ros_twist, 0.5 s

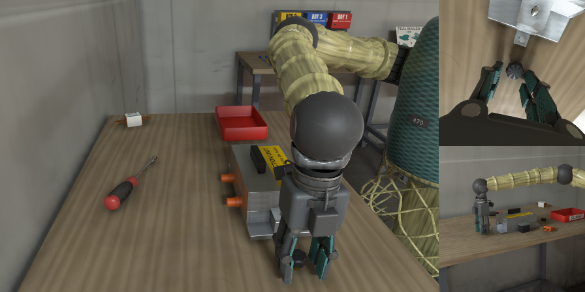R 834 253 30, -1 0 -100, -95 32 1, 45. Base. Camera 1116 522 409, -40 -80 -44, -90 44 2

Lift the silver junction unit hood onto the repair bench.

twist: {linear: {x: 0.000, y: -0.005, z: 0.051}, angular: {x: 0.00, y: 0.00, z: 0.00}}
gripper: {position: 0.045}
cmd_vel: {linear: {x: 0.000, y: 0.000}, angular: {z: 0.000}}
